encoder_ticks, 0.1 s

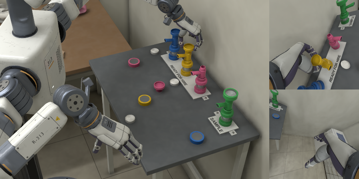R joints 114 89 -83 135 85 -86 47, 400 -330 319, 0 0 -100, 100 0 0, 96, tips 15 -12 123, 21 106 124, 4 106 125, -13 107 122, -28 104 102. L joints 112 74 -122 96 81 -43 19, 582 434 156, 2 3 -100, -99 14 -1, 41, tips 15 -14 124, 23 -70 126, 6 -69 125, -10 -42 56, -22 -41 51. Torso joints 740. Base. Camera 561 -1046 1186, -11 74 -66, 99 14 -1
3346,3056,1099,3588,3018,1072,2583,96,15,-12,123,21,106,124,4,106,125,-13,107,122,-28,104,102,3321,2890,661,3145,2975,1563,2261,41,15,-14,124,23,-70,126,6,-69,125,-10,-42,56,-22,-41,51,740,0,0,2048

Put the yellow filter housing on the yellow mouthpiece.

3346,3055,1098,3588,3018,1072,2583,96,15,-12,123,21,106,124,4,106,125,-13,107,122,-28,104,102,3317,2889,660,3143,2974,1567,2262,26,15,-18,124,23,-68,125,6,-66,124,-10,-42,56,-21,-42,51,740,0,0,2048
